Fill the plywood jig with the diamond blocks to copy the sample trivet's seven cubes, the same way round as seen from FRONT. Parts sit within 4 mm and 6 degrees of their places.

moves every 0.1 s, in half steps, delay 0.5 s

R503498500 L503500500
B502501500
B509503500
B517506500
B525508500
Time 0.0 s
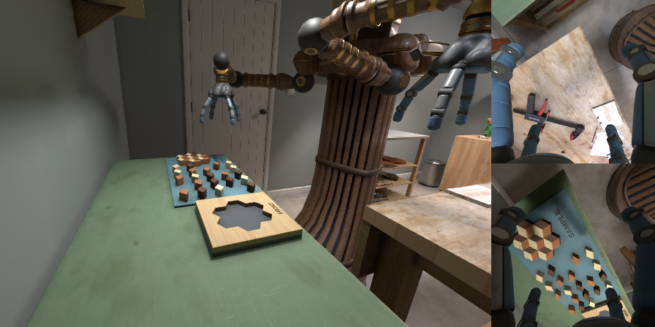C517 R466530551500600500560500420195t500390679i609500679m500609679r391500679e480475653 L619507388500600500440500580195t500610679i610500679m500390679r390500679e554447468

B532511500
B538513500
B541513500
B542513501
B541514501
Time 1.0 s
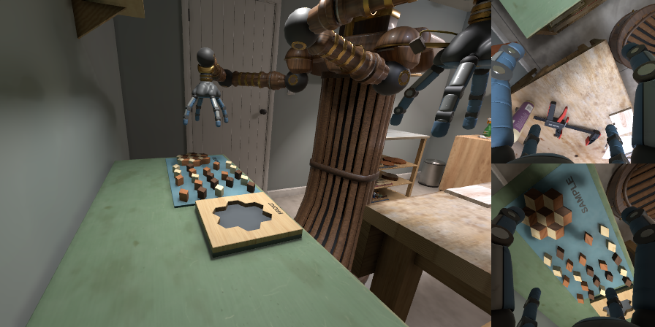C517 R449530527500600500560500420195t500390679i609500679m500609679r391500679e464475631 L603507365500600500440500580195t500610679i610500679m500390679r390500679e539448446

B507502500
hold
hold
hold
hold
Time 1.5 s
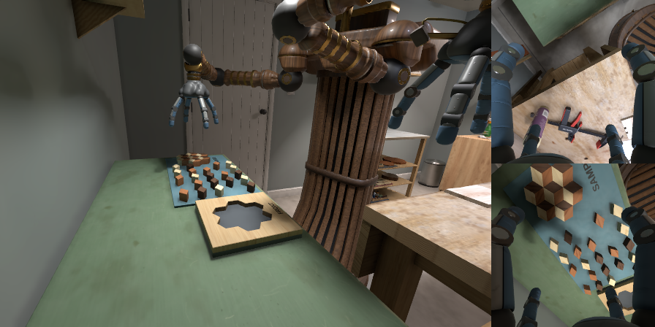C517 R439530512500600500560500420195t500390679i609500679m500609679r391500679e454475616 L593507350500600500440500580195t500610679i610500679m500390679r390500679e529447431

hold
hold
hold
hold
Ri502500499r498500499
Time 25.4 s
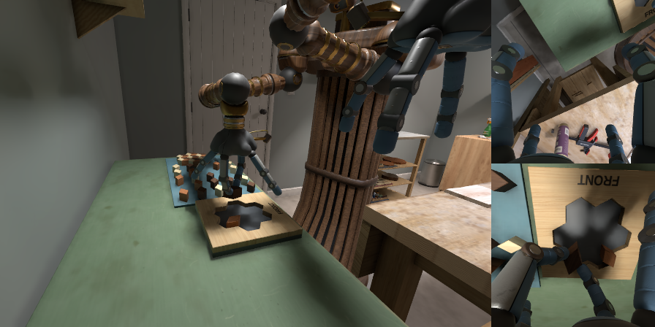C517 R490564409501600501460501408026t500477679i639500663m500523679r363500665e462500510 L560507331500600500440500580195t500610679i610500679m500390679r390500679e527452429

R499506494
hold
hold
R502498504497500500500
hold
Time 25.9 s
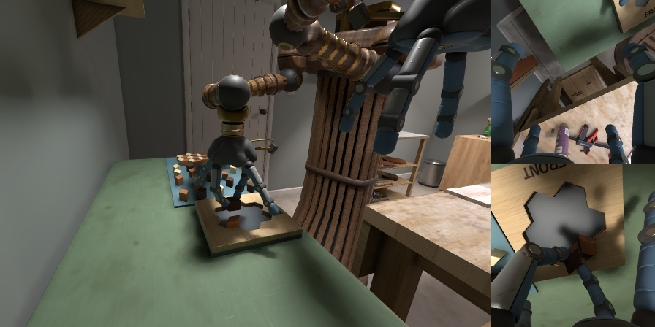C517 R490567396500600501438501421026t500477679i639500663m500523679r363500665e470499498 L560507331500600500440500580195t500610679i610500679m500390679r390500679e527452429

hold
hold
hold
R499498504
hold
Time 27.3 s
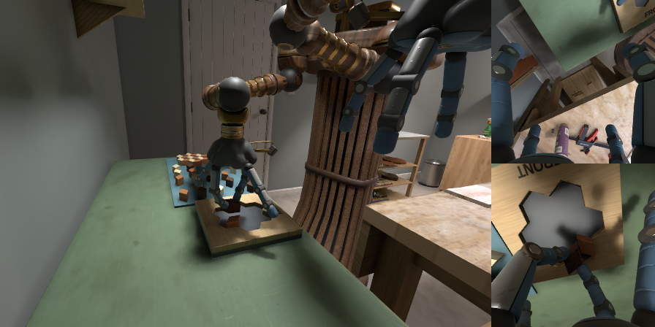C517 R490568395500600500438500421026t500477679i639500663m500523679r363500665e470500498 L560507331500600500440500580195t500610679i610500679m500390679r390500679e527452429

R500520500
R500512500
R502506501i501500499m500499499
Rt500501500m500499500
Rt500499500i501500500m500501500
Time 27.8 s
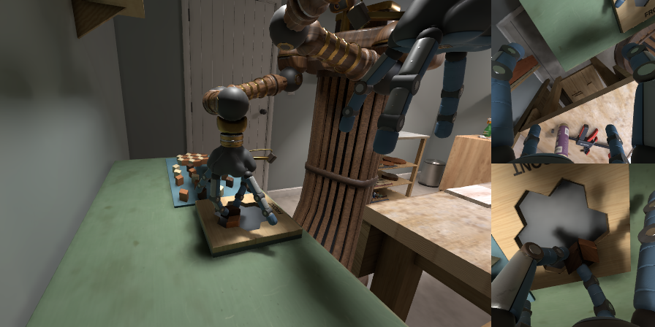C517 R490574396501600501438501421026t500477679i639500663m500523679r363500665e471503499 L560507331500600500440500580195t500610679i610500679m500390679r390500679e527452429

R500498503t500498500i501500499m500501500
Rt500497500m500502500
Rm500503500
Rt500498500i502500498m500502500r498500498
Ri504500497r495500496
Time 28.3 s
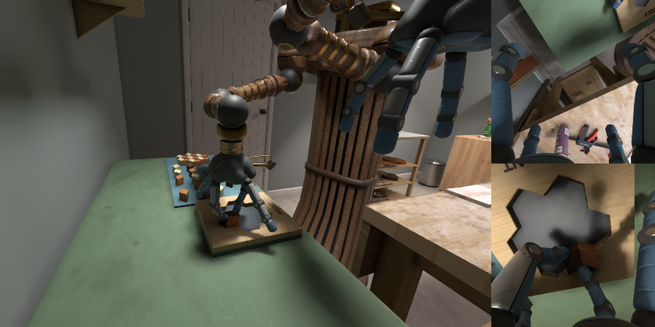C517 R490578395501600501438501421027t500477679i638500664m500523679r363500665e472505498 L560507331500600500440500580195t500610679i610500679m500390679r390500679e527452429

Ri505500496r493500495
Ri504500496r494500495
Ri502500498r496500497
Ri502500498
Ri503500497r496500496
R500494503t500497500i505500496m500503500r498500498
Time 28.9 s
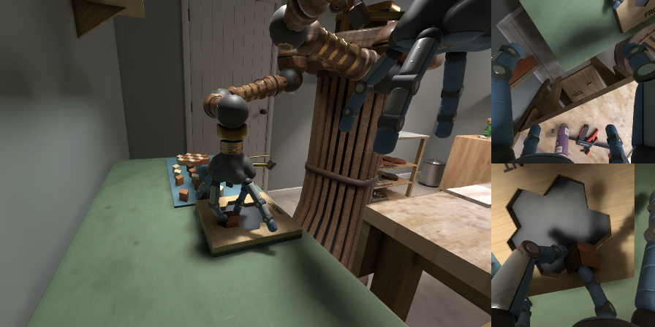C517 R490578395501600500438501421033t500474679i641500662m500526679r361500663e472505498 L560507331500600500440500580195t500610679i610500679m500390679r390500679e527452429

R500476503r498500498
R499456504t500498500r497500497e495474496
R492456514i501500499
R482468527500502500500
R464482548500506500500
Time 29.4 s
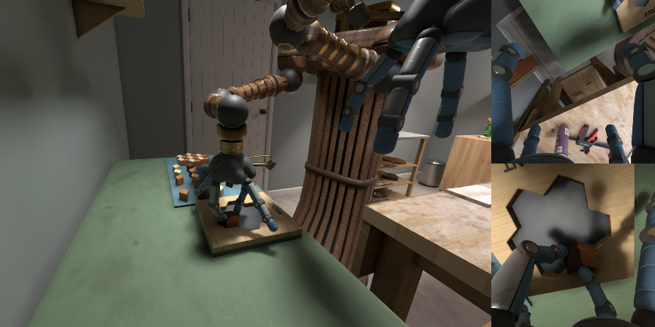C517 R490578395501600500438501421033t500473679i642500661m500526679r355500659e472505498 L560507331500600500440500580195t500610679i610500679m500390679r390500679e527452429

R448494566500508500500
R439500575500510500500e458508566
R438498576501510498500e461504566
R440498577501510498500e464506568
R443498577502510501500
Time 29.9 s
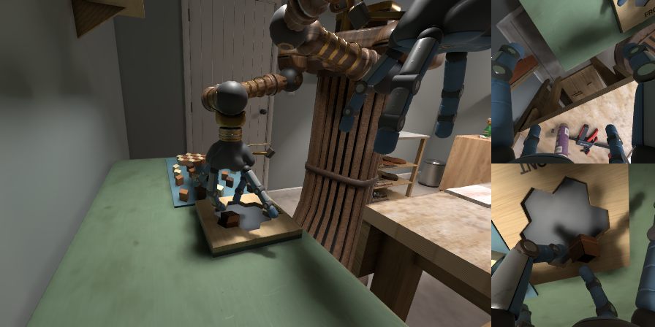C517 R488569398500600500438500422039t500471679i646500658m500529679r357500660e469501501 L560507331500600500440500580195t500610679i610500679m500390679r390500679e527451429

R440498577502510501500
R440498577501510498500e476508569
R440498577501508498500e477502570
R438498576502508501500e481502568
R441498576502510501500e484504568
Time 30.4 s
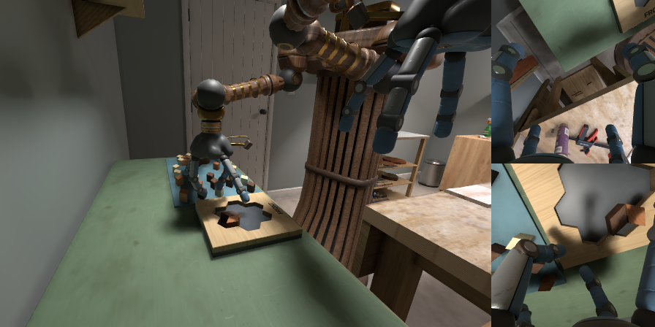C517 R472569417500600500431500428039t500471679i646500658m500529679r357500660e457503521 L560507332500600500440500580195t500610679i610500679m500390679r390500679e527451429

R441500576500510500500e487504568
R438500576500510500500e491504566
R441502576503510500500e495506564
R447508571503508500500e497506555
R454514558502508501500e500506547
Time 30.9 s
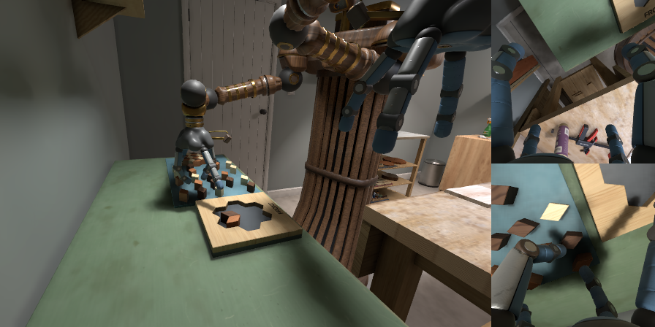C517 R455569439500600500425500434039t500471679i646500658m500529679r357500660e450505543 L560507332500600500440500580195t500610679i610500679m500390679r390500679e527451429

R467514540e502506531
R481512526500504500500
R494506511
R500500503
hold
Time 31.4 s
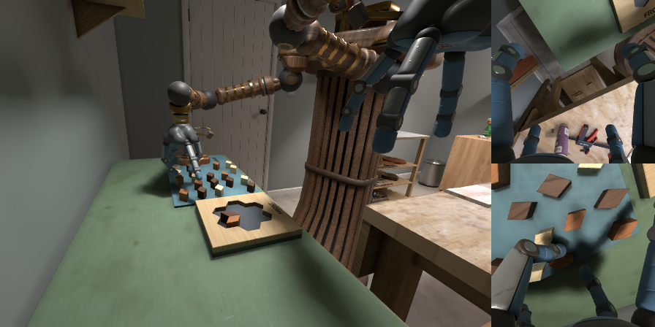C517 R438570459500600500419500441039t500471679i646500658m500529679r357500660e447506563 L560507332500600500440500580195t500610679i610500679m500390679r390500679e527452429

hold
hold
hold
R503498500
hold
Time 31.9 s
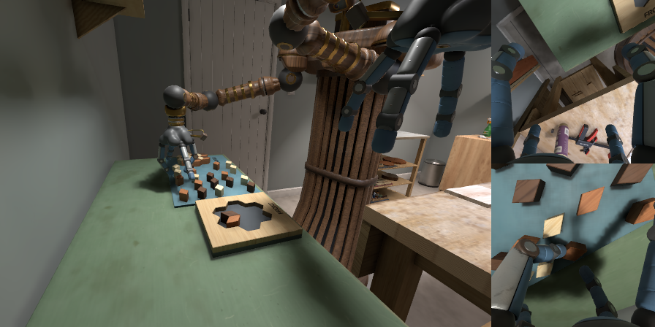C517 R433573465500600500417500444039t500471679i646500658m500529679r357500660e447508569 L560507332500600500440500580195t500610679i610500679m500390679r390500679e527451429

R503498500
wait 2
R502508501
R502516504
R502522504
R502524501
R503518500
R503508500
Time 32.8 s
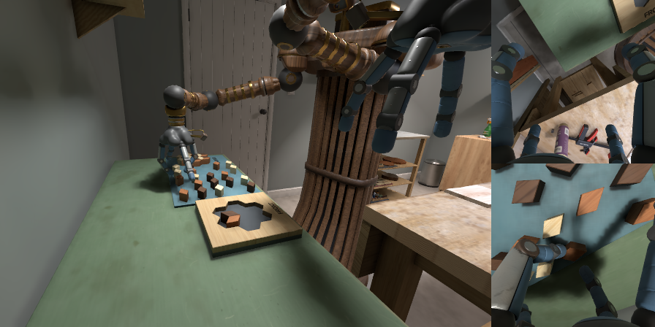C517 R433573465500600500417500444039t500471679i646500658m500529679r357500660e447508569 L560507332500600500440500580195t500610679i610500679m500390679r390500679e527451429

hold
hold
R502498501
hold
Rt500503500m500497500r497500497
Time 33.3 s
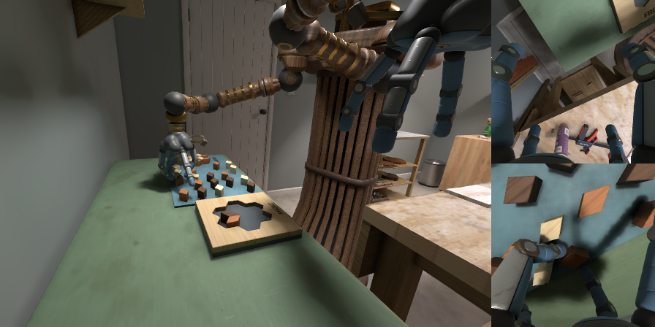C517 R433579466500600500417500444039t500471679i646500658m500529679r357500660e448511569 L560507332500600500440500580195t500610679i610500679m500390679r390500679e527451429

Rt500505500m500495500
Rt500505500m500495500
Rt500505500m500495500r497500497
Rt500505500m500495500
Rt500502499i498500502m500496498r498500498
R502496501i496500503r499500499
R502486501i496500503r500500499
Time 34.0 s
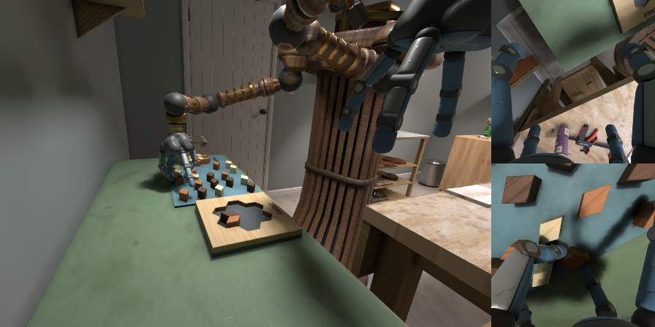C517 R433579466500600500417500444034t500473679i646500658m500527679r357500660e448511569 L560507332500600500440500580195t500610679i610500679m500390679r390500679e527451429

R503472500t500502499i497500503m500498499r500500499
R503460500i495500504r499500499e492474491
R506452499
R512454491500504500500
R522464477500508500500
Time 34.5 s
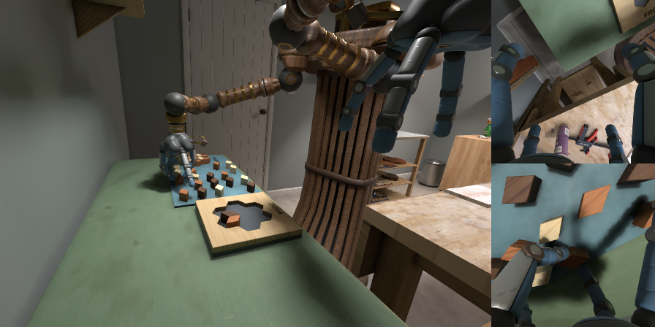C517 R433579466500600500417500444026t500477679i644500659m500523679r359500662e448511569 L560507332500600500440500580195t500610679i610500679m500390679r390500679e527451429

R539474454502516501500
R558482436500522500500e503496430
R566488425500524500500e506496422
R567492423500524500500e511502418
R569496424500526500500e516506415
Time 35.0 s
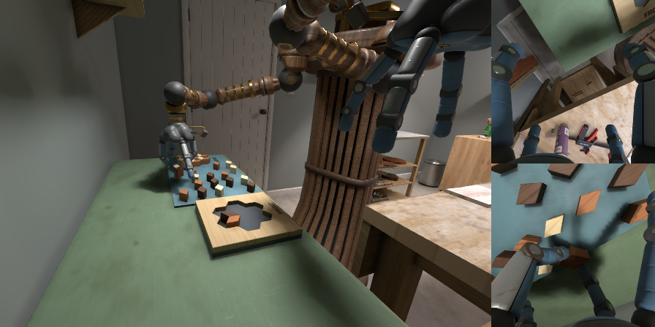C517 R434569465500600500416500445026t500477679i638500664m500523679r363500665e447506568 L560507332500600500440500580195t500610679i610500679m500390679r390500679e527452429

R568498426500526500500e519506417
R569498424499524502500e524508418
R569498424497524500500e527504418
R569500424498526499500e531502416
R568500426500526500500e535502416
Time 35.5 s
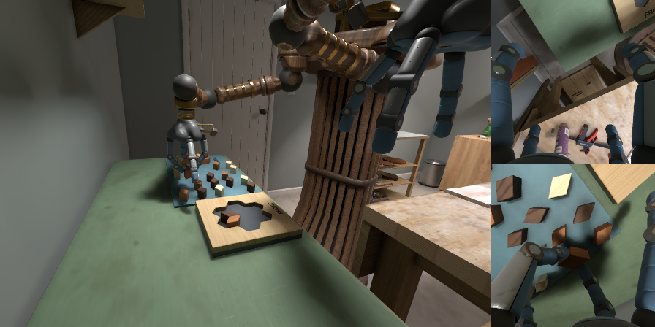C517 R449564447500600500407500463026t500477679i637500665m500523679r363500665e448505551 L560507332500600500440500580195t500610679i610500679m500390679r390500679e527452429

R568498426499524502500e538500419
R566498425497524500500e540498423
R561504431497522500500e542502427
R553512442497520500500e540506440
R537514460497514500500e530506460
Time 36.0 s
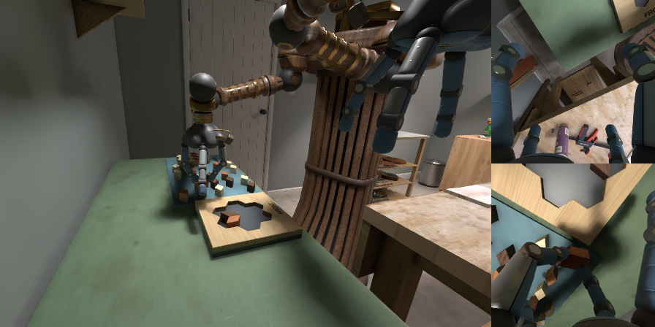C517 R467564425500600501401500488026t500477679i637500665m500523679r363500665e454505528 L560507332500600500440500580195t500610679i610500679m500390679r390500679e526451429

R523512480497508500500
R509506494
R502502501
R500498503
hold
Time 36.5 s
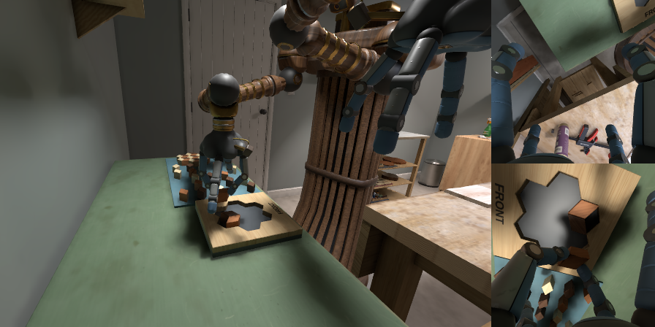C517 R485566405500600501401500511026t500477679i637500665m500523679r363500665e466505507 L560507331500600500440500580195t500610679i610500679m500390679r390500679e527452429

hold
hold
R499498504
hold
R499498504
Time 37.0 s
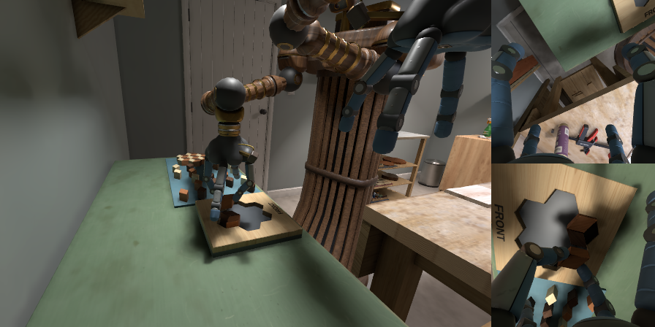C517 R487568402500600500401500515026t500477679i637500665m500523679r363500665e468506504 L560507332500600500440500580195t500610679i610500679m500390679r390500679e526451429

hold
hold
R501504506
R500510507
R499516504
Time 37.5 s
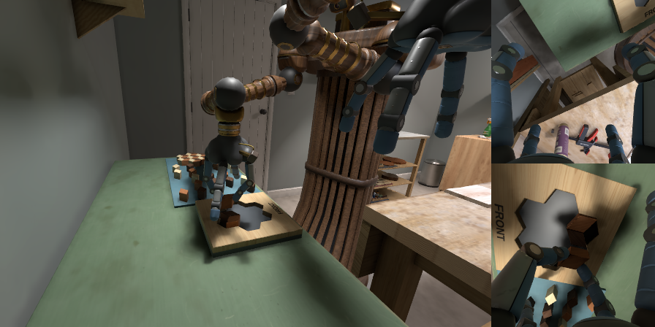C517 R487568402500600500401500514026t500477679i637500665m500523679r363500665e468506504 L560507331500600500440500580195t500610679i610500679m500390679r390500679e527451429

R500520503
R502522504
R500524503
R499522502
R500518500
R502512501
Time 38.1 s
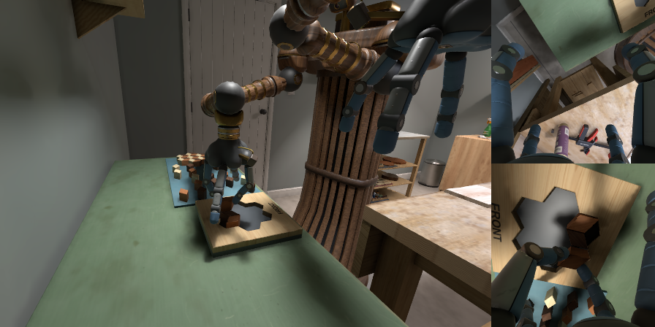C517 R487571403500600500401500514026t500477679i637500665m500523679r363500665e468508505 L560507331500600500440500580195t500610679i610500679m500390679r390500679e527451429

R502508501m500499500r497500498
Rt500501500r499500499
Rt500499500m500501500r501500500
Rt500498500r501500501
Rt500497500m500502500r503500502
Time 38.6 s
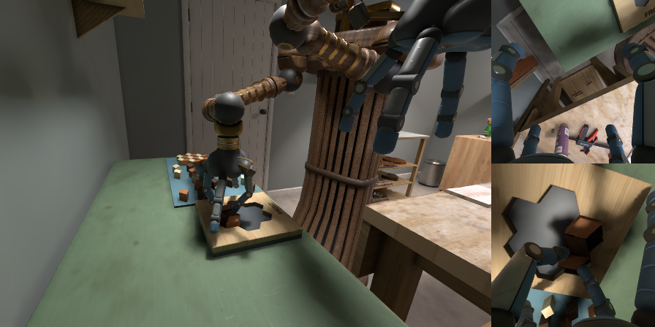C517 R487577402500600500401500515026t500477679i637500665m500523679r363500665e469511505 L560507331500600500440500580195t500610679i610500679m500390679r390500679e527451429

Rm500502500r503500503
Rt500498500i502500499m500502500r498500498
Ri505500496r493500494
Ri506500495m500501500r491500493
Ri504500496r493500494
hold
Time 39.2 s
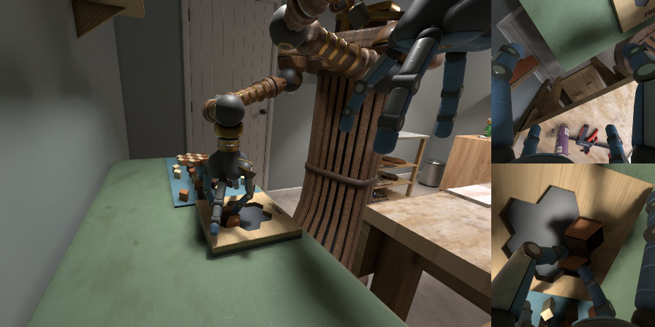C517 R487578402500600500401500514029t500475679i637500665m500524679r363500665e469512505 L560507331500600500440500580195t500610679i610500679m500390679r390500679e527451429

Rr498500498
Ri505500496
R500494503t500497500i508500493m500503500r499500499
R500476503i505500496e496482495
R501456506t500498500i503500497
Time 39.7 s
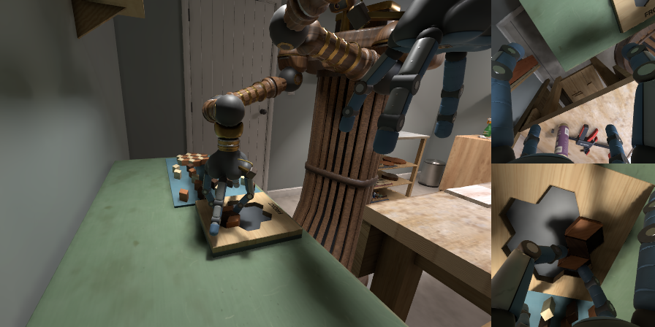C517 R487578402500600500401500514033t500473679i640500663m500526679r356500660e469512505 L560507331500600500440500580195t500610679i610500679m500390679r390500679e527451429

R504454515
R510468530498502499500
R518484556500504500500
R527494578e475520551
R531500588501504498500e474524558
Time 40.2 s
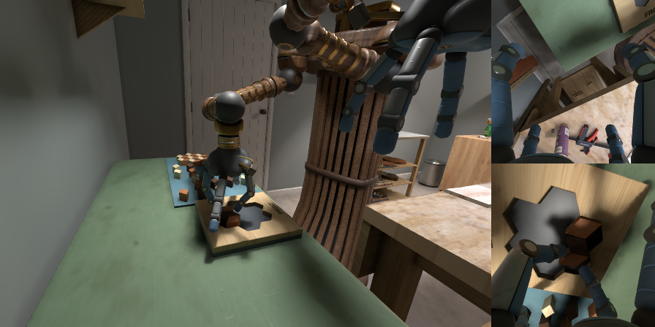C517 R487575402500600500401500514038t500471679i645500658m500529679r355500658e469510505 L560507331500600500440500580195t500610679i610500679m500390679r390500679e527452429

R532500591501506498500e477526560
R532498591501506498500e473506560
R533500592503504500500e470488557
R533502592504504498500e477498558
R532504591504504498500e478494556
